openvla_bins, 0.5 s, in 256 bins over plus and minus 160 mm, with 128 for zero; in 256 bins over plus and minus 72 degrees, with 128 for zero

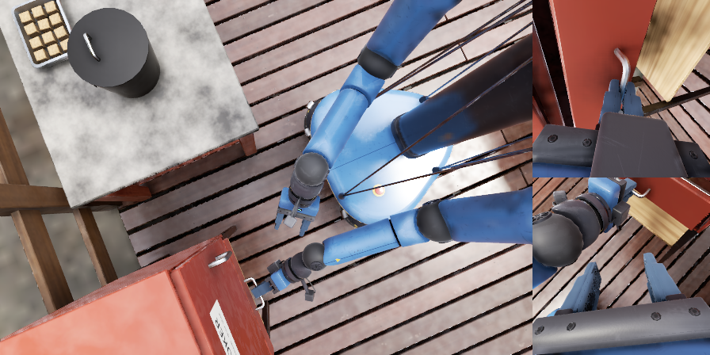R 65 132 920, -16 67 72, -97 -25 2, 58. L -24 340 1021, -71 56 42, 43 -12 89, 8. Camera 1030, 0 -7 -100

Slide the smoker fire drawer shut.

128 128 128 128 128 128 156 124 129 128 128 128 128 1
